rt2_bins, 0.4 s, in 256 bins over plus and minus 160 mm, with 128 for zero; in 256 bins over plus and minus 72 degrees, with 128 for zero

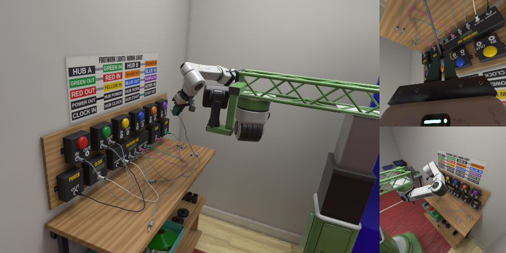R 711 -46 390, 50 -29 -82, 51 86 1, 13. Base. Camera 210 1095 753, 32 -89 -33, -92 -37 9

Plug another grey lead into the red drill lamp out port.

0 130 131 204 122 117 165 254 128 128 128
